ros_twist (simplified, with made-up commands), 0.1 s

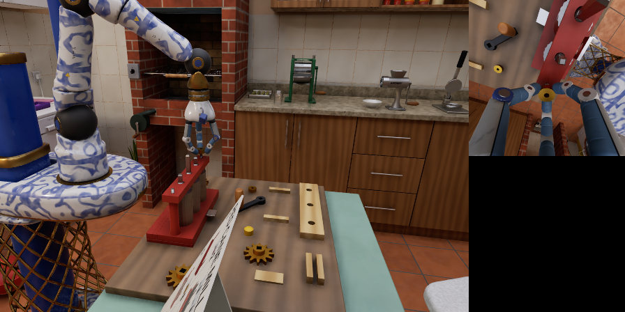R 415 72 185, 1 1 -100, -99 11 -1, 22, tips 0 -20 146, 17 9 146, -16 9 146. Base. Camera 688 -783 496, -18 92 -35, 98 20 1

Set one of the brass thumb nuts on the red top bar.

twist: {linear: {x: -0.004, y: -0.003, z: -0.013}, angular: {x: 0.00, y: 0.00, z: 0.00}}
gripper: {position: 0.007}
thumb: {thumb_x: 0.000, thumb_y: 0.000, thumb_z: 0.000}
index: {index_x: 0.000, index_y: 0.000, index_z: 0.000}
middle: {middle_x: 0.000, middle_y: 0.000, middle_z: 0.000}
cmd_vel: {linear: {x: 0.000, y: 0.000}, angular: {z: 0.00}}
